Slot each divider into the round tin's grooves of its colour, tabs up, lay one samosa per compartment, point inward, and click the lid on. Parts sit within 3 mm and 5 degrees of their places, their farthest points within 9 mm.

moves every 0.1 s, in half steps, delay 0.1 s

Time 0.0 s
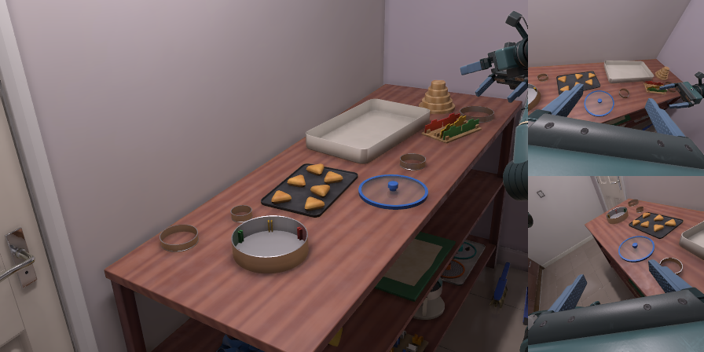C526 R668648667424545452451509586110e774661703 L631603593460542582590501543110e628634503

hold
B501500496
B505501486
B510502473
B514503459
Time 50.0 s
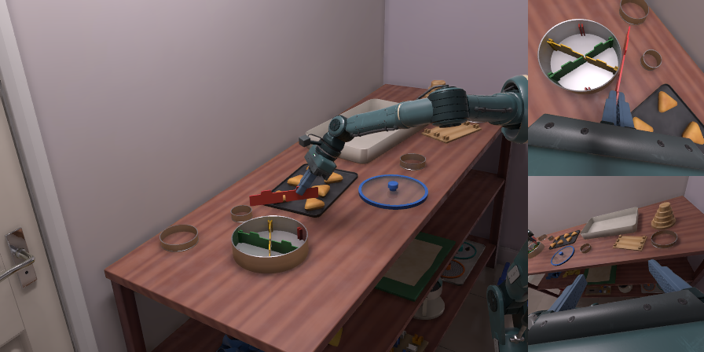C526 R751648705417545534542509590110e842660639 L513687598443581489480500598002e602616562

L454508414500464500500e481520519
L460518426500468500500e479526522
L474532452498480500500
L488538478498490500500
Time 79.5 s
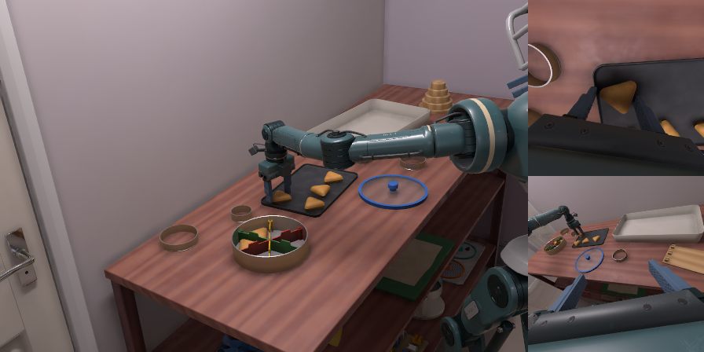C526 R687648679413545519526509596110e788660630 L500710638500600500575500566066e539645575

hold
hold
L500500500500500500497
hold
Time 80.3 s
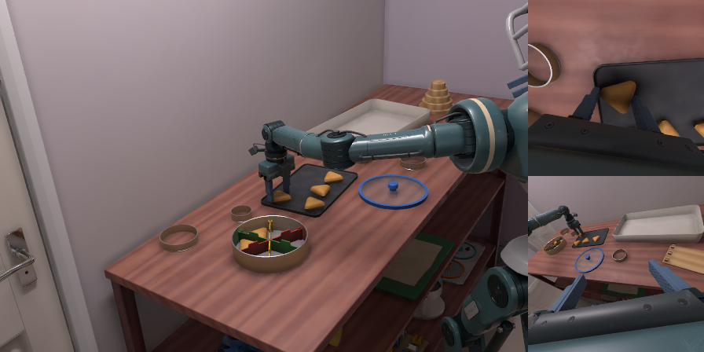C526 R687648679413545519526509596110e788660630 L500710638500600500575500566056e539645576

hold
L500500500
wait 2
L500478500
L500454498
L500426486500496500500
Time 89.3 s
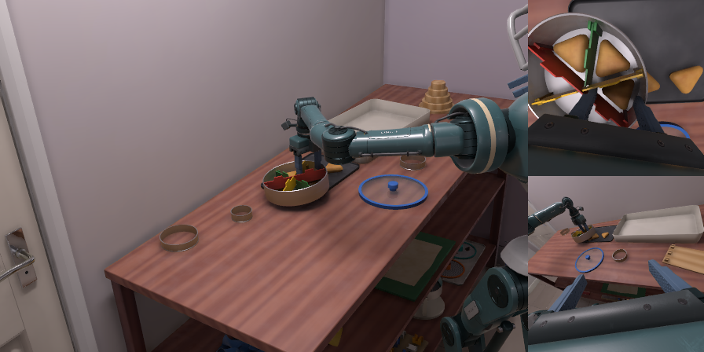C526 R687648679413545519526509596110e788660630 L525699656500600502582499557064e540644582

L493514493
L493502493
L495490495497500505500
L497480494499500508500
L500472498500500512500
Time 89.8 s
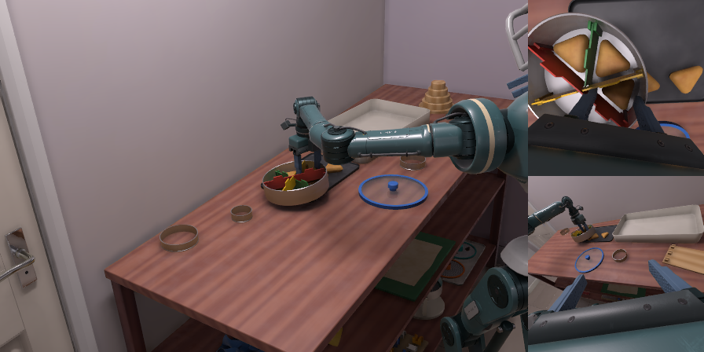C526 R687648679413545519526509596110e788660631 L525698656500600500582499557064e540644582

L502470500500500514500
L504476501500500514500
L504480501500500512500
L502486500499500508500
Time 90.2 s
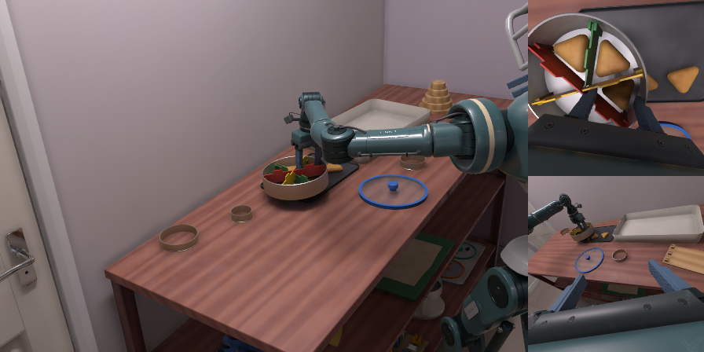C526 R687648679413545519526509596110e788660631 L525694656493600502582505557064e540643581

L502490500
hold
hold
hold
L495494479
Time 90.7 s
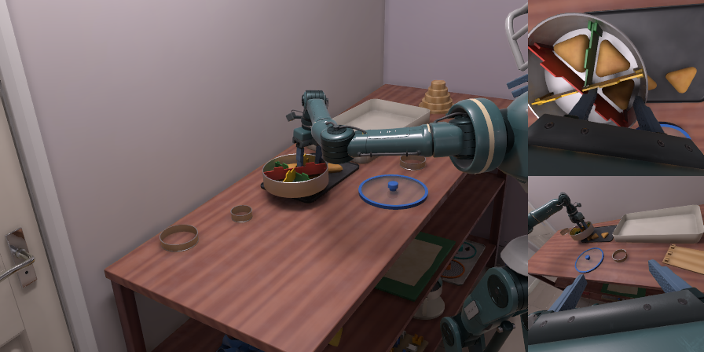C526 R687648679413545519526509596110e788660631 L525693656491600502582507557064e540643580

L489496455499500504500
L482496436
L481494430
L480494426
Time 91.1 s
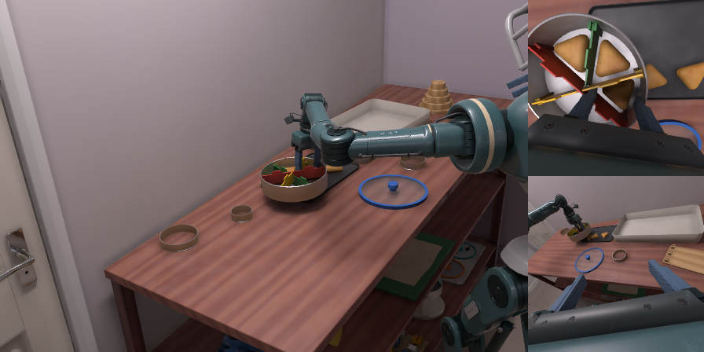C526 R687648679413545519526509596110e788660630 L523694648490599502582507557064e539641573

L482494424
L480494426
L480496426497500505500
L480496428
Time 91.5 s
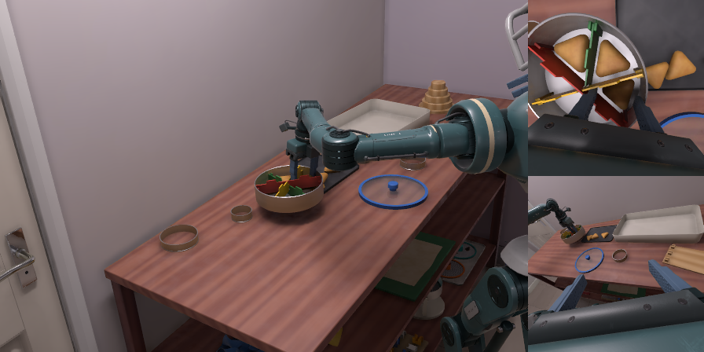C526 R687648679413545519526509596110e788660630 L519694633490599502582507557064e539637558

L480494426
L480494426
L482494426e519484440
L480494426497500505500
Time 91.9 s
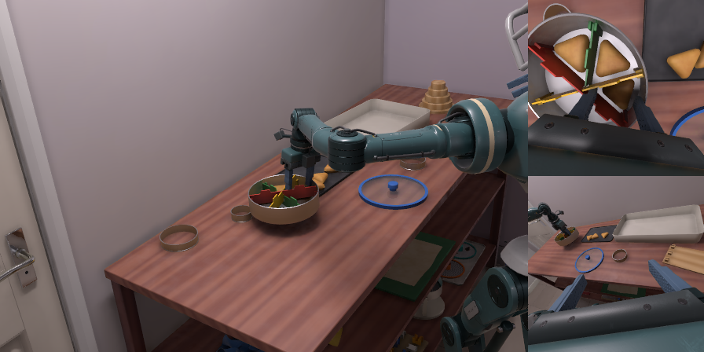C526 R687648679413545519526509596110e788660630 L515694618490599502582507557064e542632545

L480494428
L480494424
L482494426499498504500
L480494426
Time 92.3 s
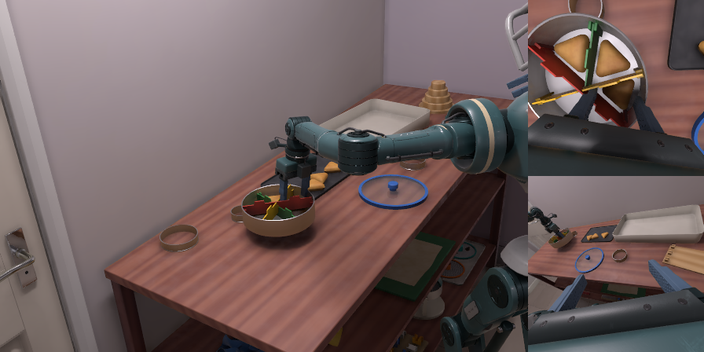C526 R687648679413545519526509596110e788660630 L511694603489599502582508557064e546628533

L480496426497500505500e527492455
L480496426
L483498432
L485508446
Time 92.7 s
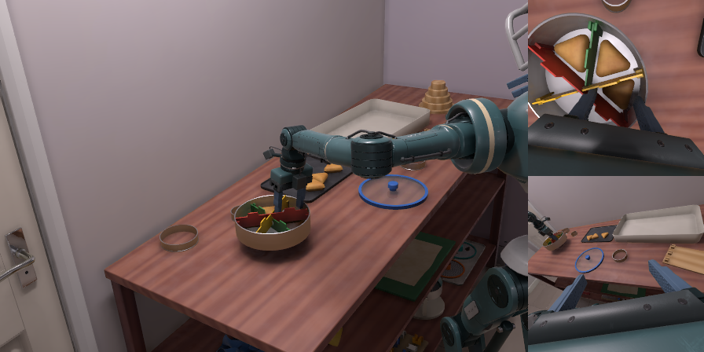C526 R687648679413545519526509596110e788660630 L506695587489599502582508557064e552626524

L491518467
L498528486
L499528494
L500526498
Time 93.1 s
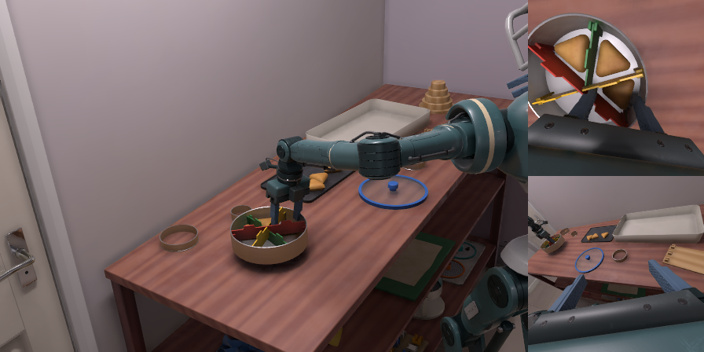C526 R687648679413545519526509596110e788660630 L504699580489599502582508557064e555625521

L500520500
L500514500
L500506500
L500506498497500505500
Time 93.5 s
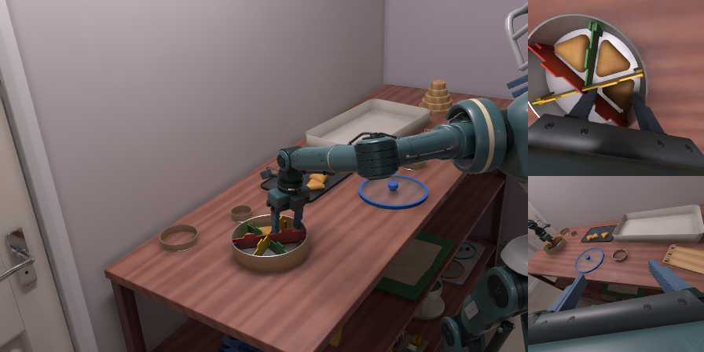C526 R687648679413545519526509596110e788660630 L504705580489599502582508557064e554626522

L500508498
hold
hold
L500504498498500502497
L500502498
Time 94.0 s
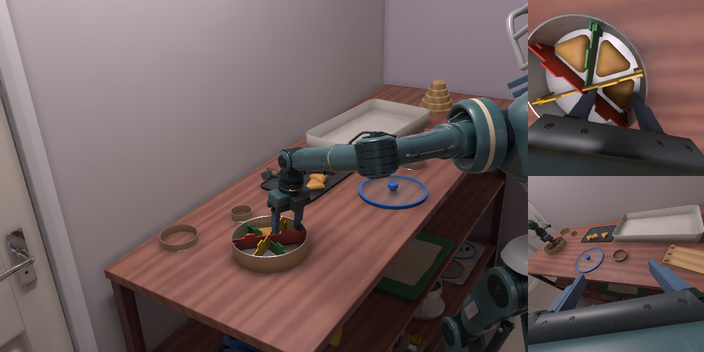C526 R687648679413545519526509596110e788660630 L504706580487599501581510557064e553626522

L500500498
L500500498500500500497
L500500498500500500500
L502500500500500500497
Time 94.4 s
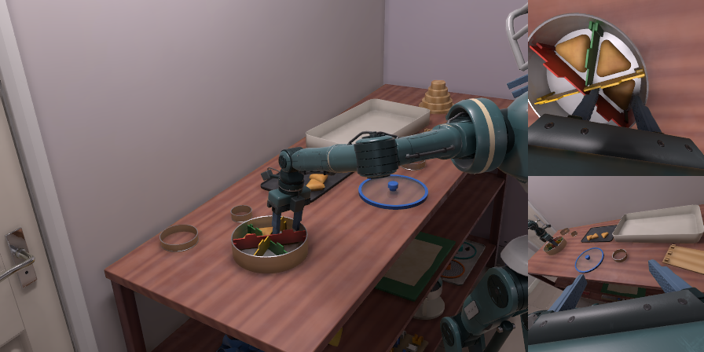C526 R687648679413545519526509596110e788660630 L504706579487599501581510557058e553626522

hold
L502500500500500500497
hold
L503500504500494500497e498510500
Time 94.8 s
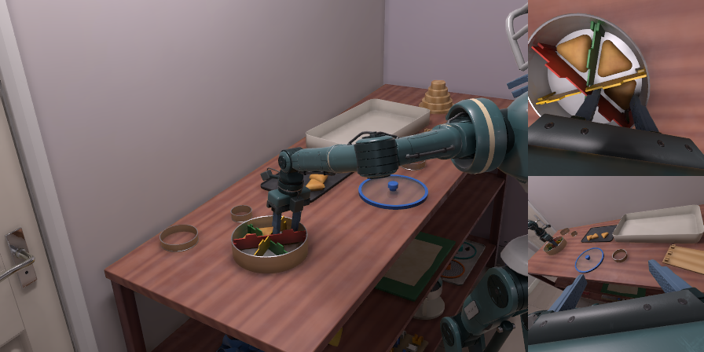C526 R687648679413545519526509596110e788660630 L504706579486599501581511557052e553626522

L503500506500486500500e496510503
L504500510500482500500
L504500510500484498500
L501500504500494498500
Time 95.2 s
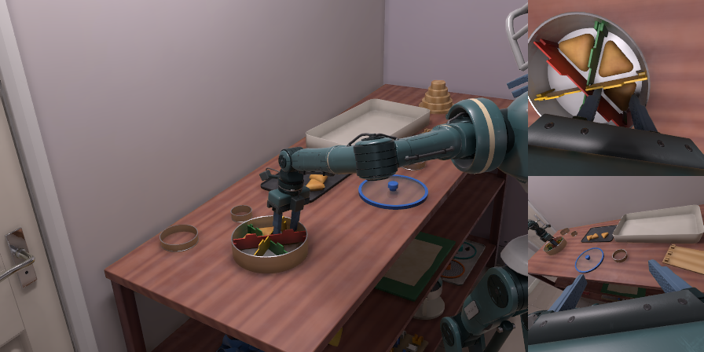C526 R687648679413545519526509596110e788660630 L504706580486599500576511563049e553627523

L502500498500508500500
L505500495500516500500
L505500495500520500500
L505500495500522500500
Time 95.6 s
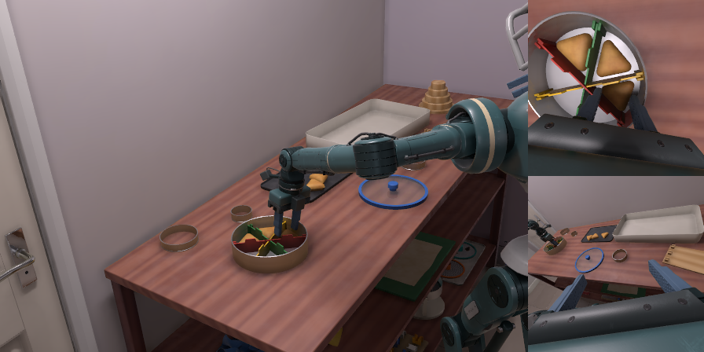C526 R687648679413545519526509596110e788660630 L504706580486599500578511561049e553626523

L506500497500520500500
hold
L500500500500498500500
L498500502500490500500
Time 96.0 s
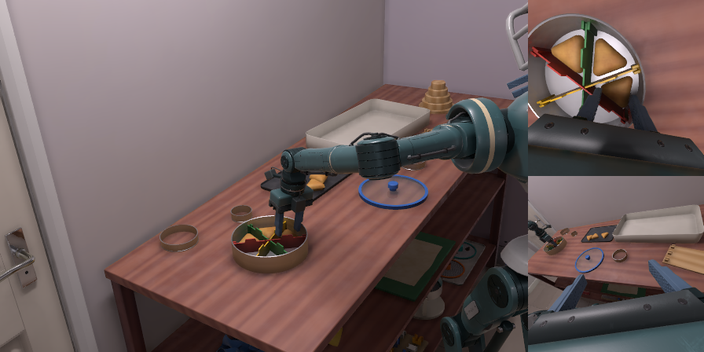C526 R687648679413545519526509596110e788660630 L505706579487599501585511551049e554626521

L497500505500486500500
hold
hold
hold
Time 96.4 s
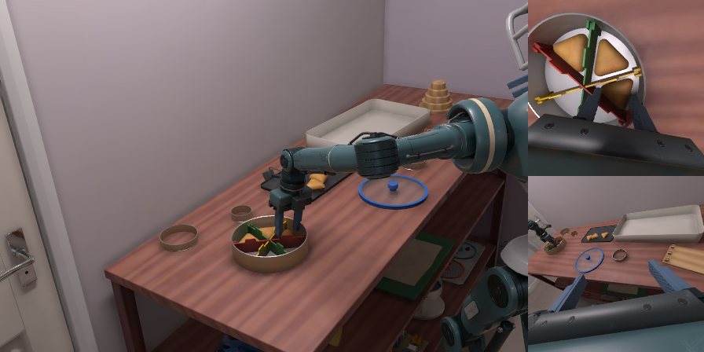C526 R687648679413545519526509596110e788660630 L505706580486599500581511557049e553626522

L500478500
L500458502500500500516
L503444506500502500500
L507444517500506498500e503500495
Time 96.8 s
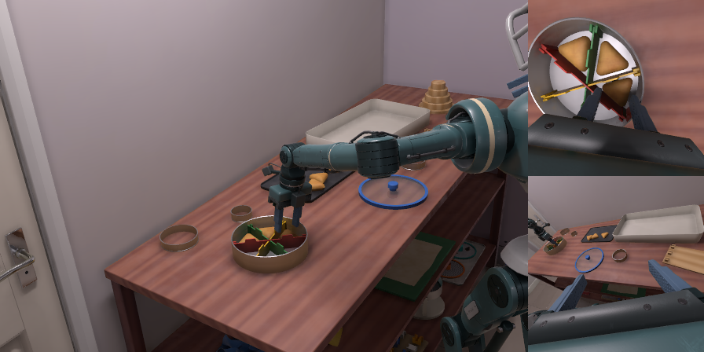C526 R687648679413545519526509596110e788660630 L505702580486599501581511557050e554625521

L516462548499518496500e486510516
L527486581497530496500
L532500598497538496500
L532504600497540496500
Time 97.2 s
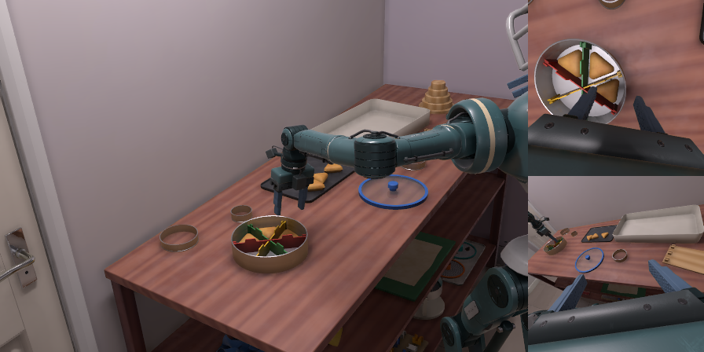C526 R687648679413545519526509596110e788660630 L508694589488599502588510547065e552626525

L532504600497538494500
L534504600497538494500
L535504602497538494500
L532504598497538496500
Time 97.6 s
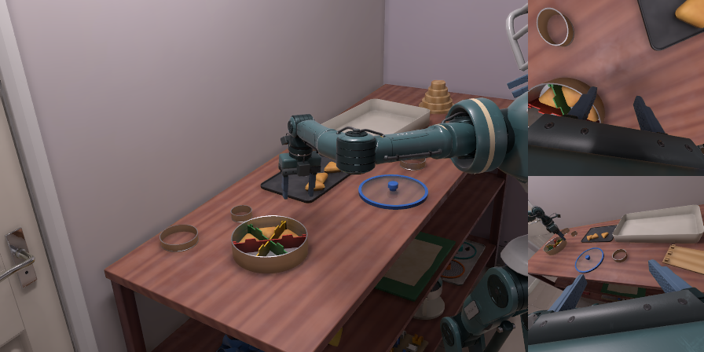C526 R687648679413545519526509596110e788660630 L515694610492600502598507519065e544630539

L532504598497538496500
L532502598497538496500
L534502600497538494500
L534504600497538496500
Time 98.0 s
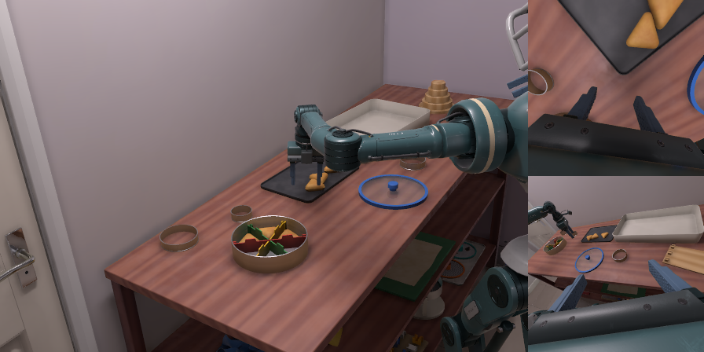C526 R687648679413545519526509596110e788660630 L522695631496600501600504492065e539637557

L531510594497536496500
L528516583499534496500e506518586
L517528556500522498500
L508536527500510500500
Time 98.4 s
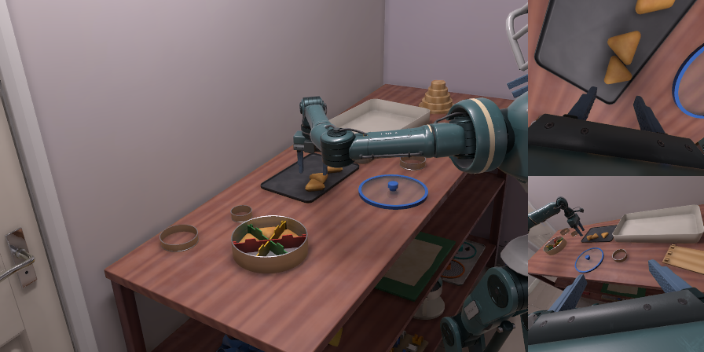C526 R687648679413545519526509596110e788660630 L529697651500600500594500465065e539643576

L501528508500504500500
L500510502
hold
hold
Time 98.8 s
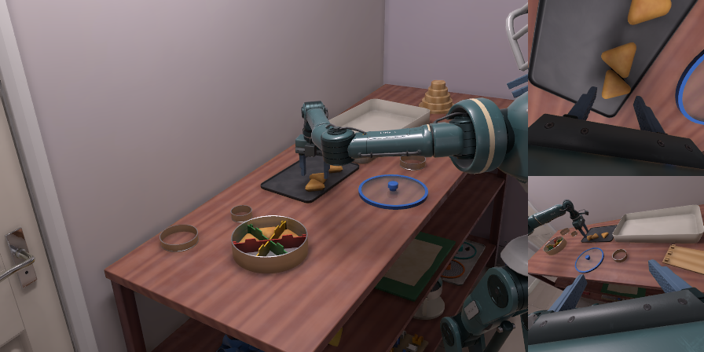C526 R687648679413545519526509596110e788660630 L530702654500600500592500460065e540644580

hold
L502512502
L503524504
L503530504
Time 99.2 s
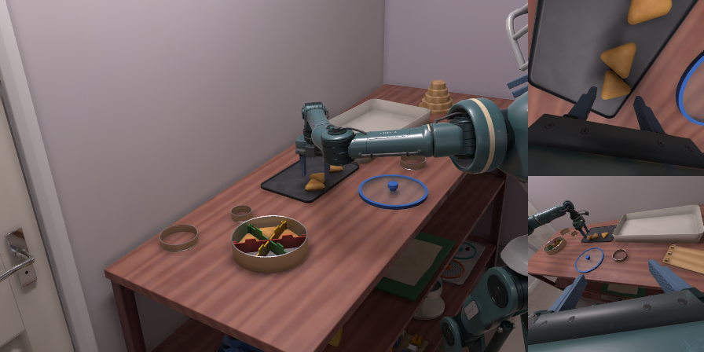C526 R687648679413545519526509596110e788660630 L530704655500600500592500460065e540644580

L502528502
L502526500
L500522500
L500514500
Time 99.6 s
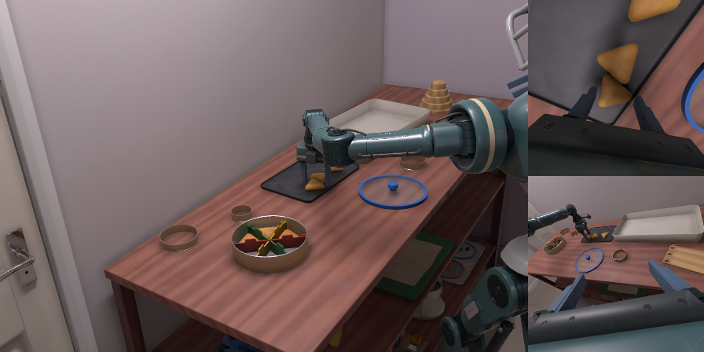C526 R687648679413545519526509596110e788660630 L531709655500600500592500461065e540646581

hold
hold
L500500500500502500497
L500500500500502500496
L500500500500500500500
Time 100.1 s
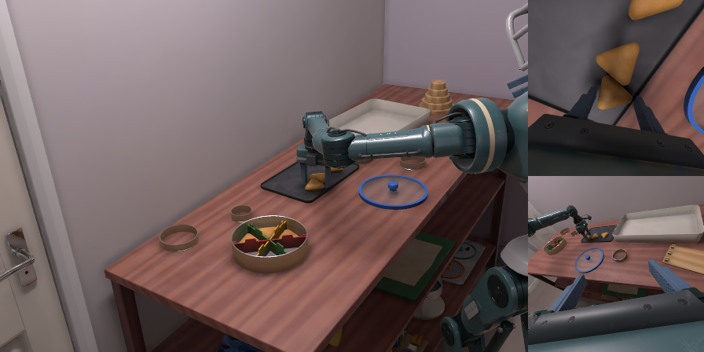C526 R687648679413545519526509596110e788660630 L531711655500600500592500460065e540646581

L500500500500500500497
hold
L500500500500500500497
hold
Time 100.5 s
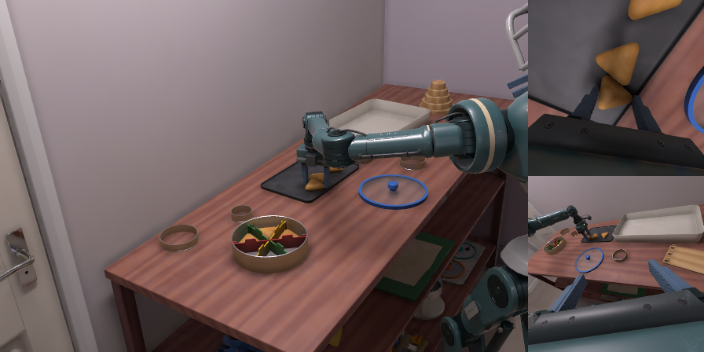C526 R687648679413545519526509596110e788660630 L531711655500600500592500460058e540646581

hold
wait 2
L500476500
L498450498500498500500
L492422487500494500500
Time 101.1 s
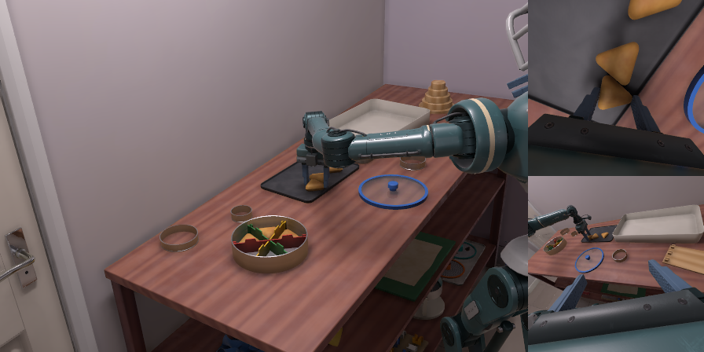C526 R687648679413545519526509596110e788660630 L531709655500600500592500460056e540646581

L483414468500490500500
L468436438500482500500
L453470412500472500500
L445492399500468500500
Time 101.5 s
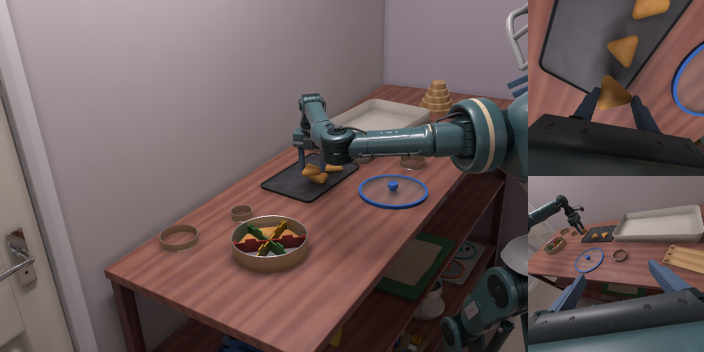C526 R687648679413545519526509596110e788660630 L527694648500600500594500467056e539641574

L445498398500468498500
L447500397500468498500
L445500398500468500500
L445500396500468500500
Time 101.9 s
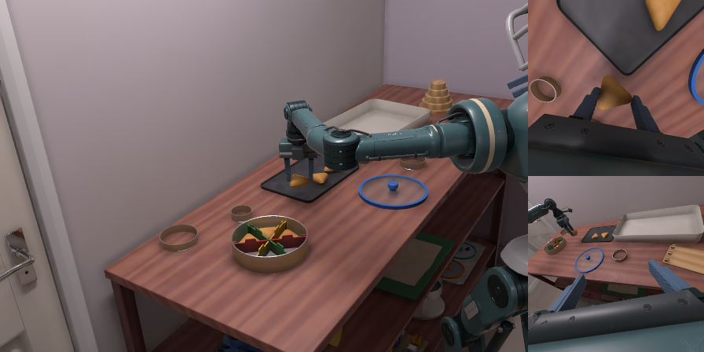C526 R687648679413545519526509596110e788660630 L516693627500600500599500490056e539636556

L445500398500468500500e517484432
L445500398498466500500e519486442
L445500399498468500500e520486448
L445500398498468500500
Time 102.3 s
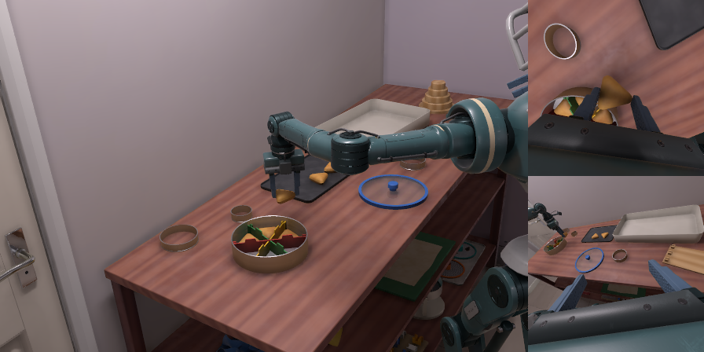C526 R687648679413545519526509596110e788660630 L504693606500600500599500514056e543632542

L447500397500468500500
L447500397500468500500
L447500399500468500500
L445500399500468500500
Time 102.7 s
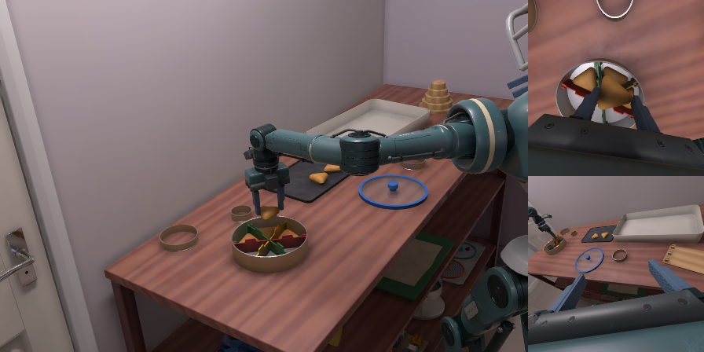C526 R687648679413545519526509596110e788660630 L492693584500600500593500537056e547629533

L448502403500470500500e508506487
L462512431498478502500
L479524459498486502500
L491520483
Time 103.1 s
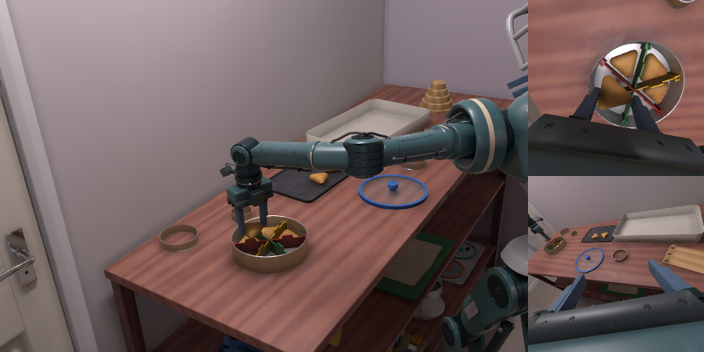C526 R687648679413545519526509596110e788660630 L482694565500600500583500555056e548629530

hold
hold
hold
hold
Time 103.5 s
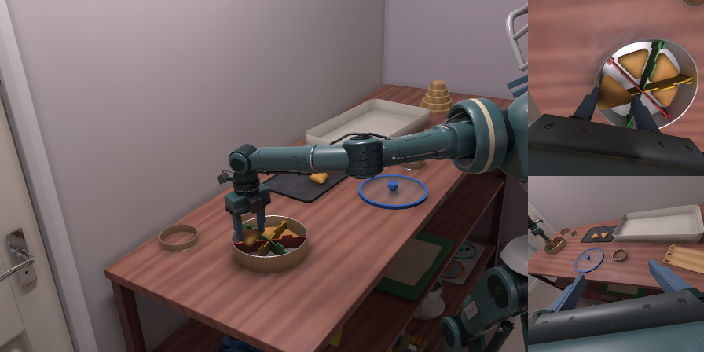C526 R687648679413545519526509596110e788660630 L481696563500600500582500557056e548630531

L498512502
L496526503
L496538503
L498540502
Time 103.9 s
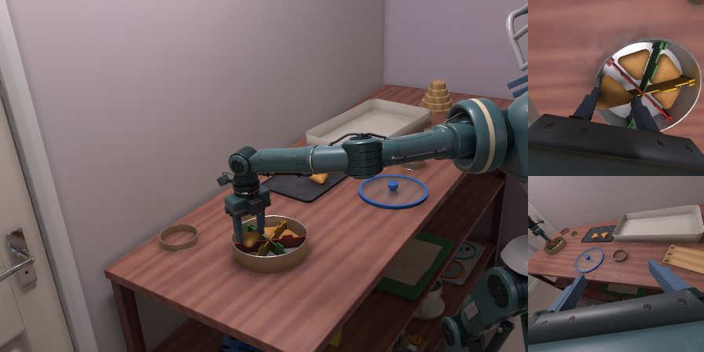C526 R687648679413545519526509596110e788660630 L480699563500600500582500558056e547630531

L500538500
L500534500
L500528500
L502520502
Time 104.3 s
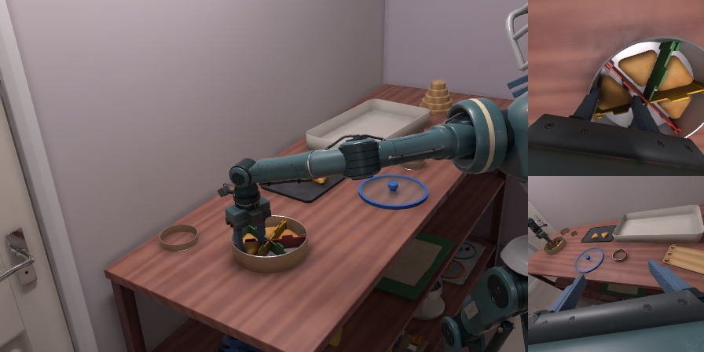C526 R687648679413545519526509596110e788660630 L480707563500600500582500558056e546632533

L505508503
L507502505
hold
hold
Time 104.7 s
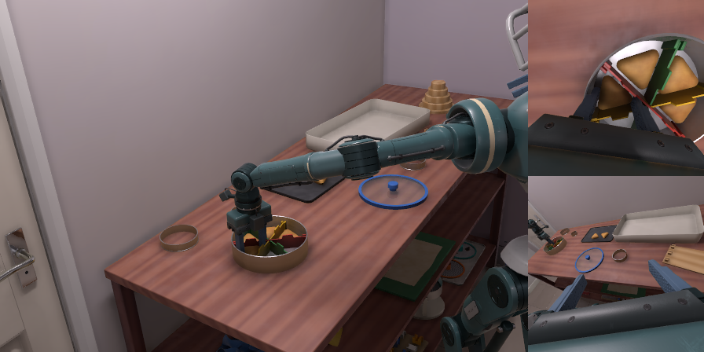C526 R687648679413545519526509596110e788660630 L481709564500600500582500558056e546632533

hold
L500500502500500500497
L498500500500500500503
hold
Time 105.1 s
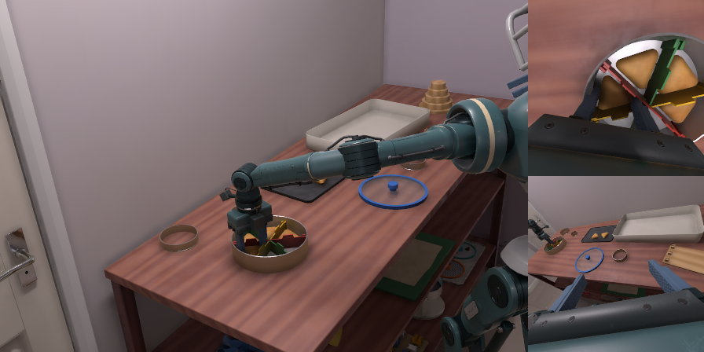C526 R687648679413545519526509596110e788660630 L481709564500600500582501557055e546632533

hold
hold
hold
L498494500
L498488500
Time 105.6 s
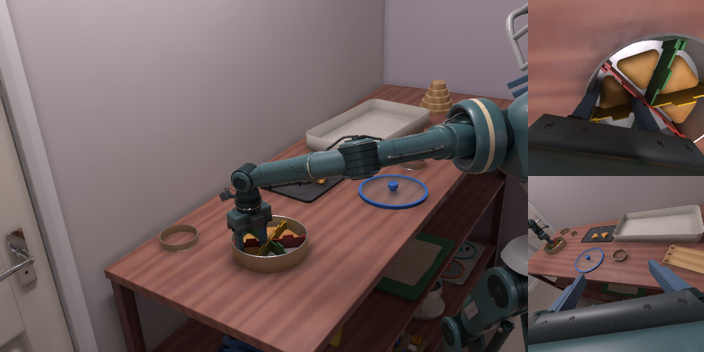C526 R687648679413545519526509596110e788660630 L481709564500600500582501557059e546632534

L498478498
L498474498
L498482498
hold
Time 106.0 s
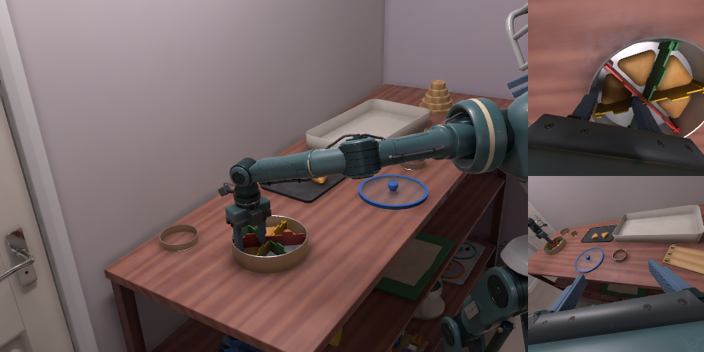C526 R687648679413545519526509596110e788660630 L480705564500600500582501557059e546631533

hold
hold
L501498496500500500497
hold
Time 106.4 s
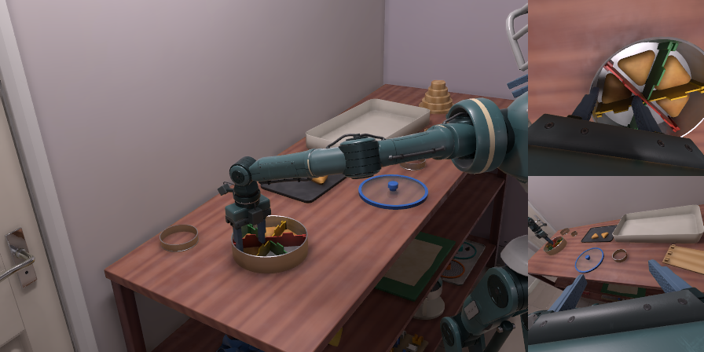C526 R687648679413545519526509596110e788660630 L480705563500600500582500557058e546631533

L501500496500500500497
hold
hold
hold
L502480500
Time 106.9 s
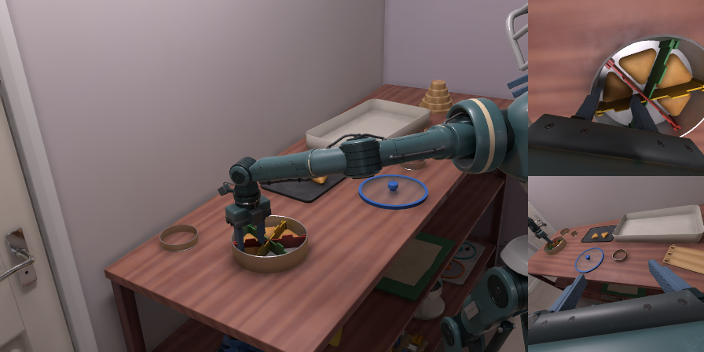C526 R687648679413545519526509596110e788660630 L480705563500600500582500557053e547631532

L503458504500500500513
L512448524e505494491
L527454552
L539470577
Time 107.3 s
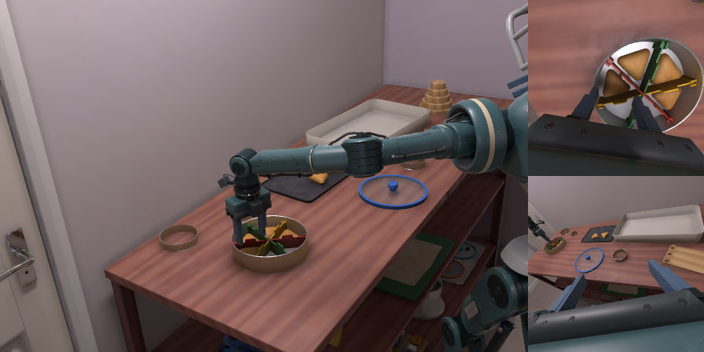C526 R687648679413545519526509596110e788660630 L482698564500600500582500557064e548629531

L545490588500498500500
L548502596
L548504598
L551502599
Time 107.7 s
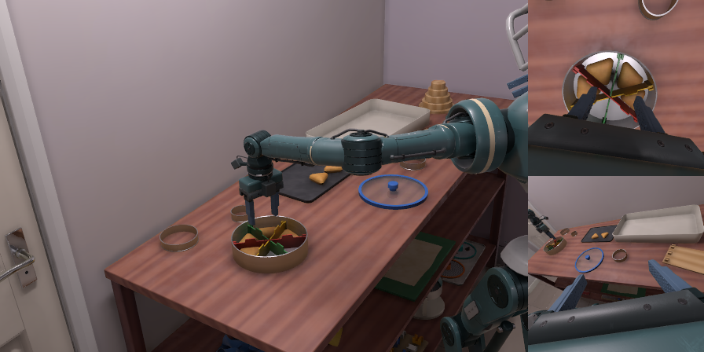C526 R687648679413545519526509596110e788660631 L490694582499600500581501558066e547628533

L550502597502498498500
L548502596
L548502596
L548502596500498500500
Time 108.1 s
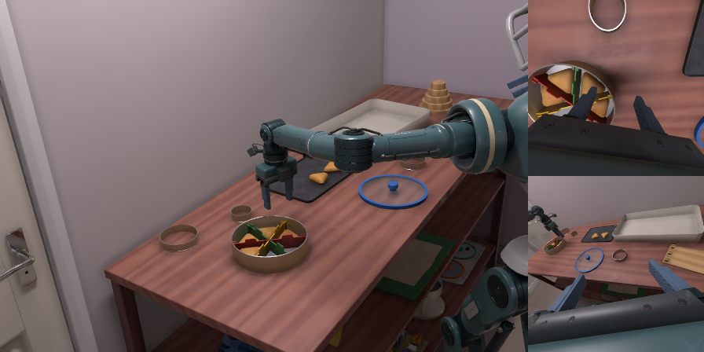C526 R687648679413545519526509596110e788660631 L501695602500600500581500559066e543630541

L550500597
L548500598
L548502596
L550502595
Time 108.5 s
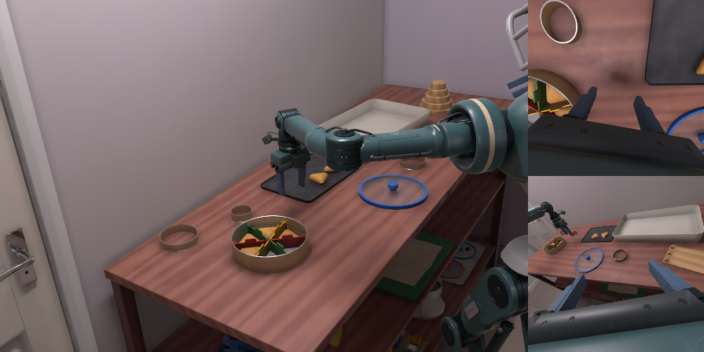C526 R687648679413545519526509596110e788660631 L512695623500600500580500559066e540635553

L548502596500498500500
L548502598e499520581
L550502595
L550500595
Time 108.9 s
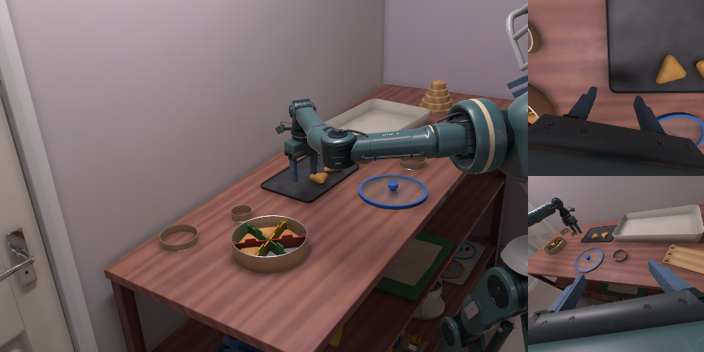C526 R687648679413545519526509596110e788660630 L522695643500600499580500560066e539641570

L550504593500498500500
L545510588
L539518577
L524528549
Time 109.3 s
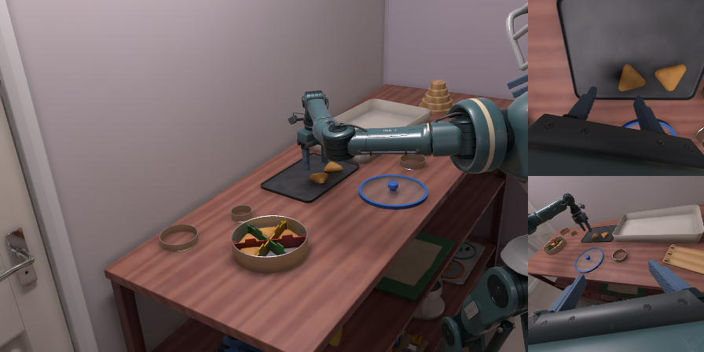C526 R687648679413545519526509596110e788660630 L532696662500600499579500561066e542644588

L510534523
L501526506
hold
hold
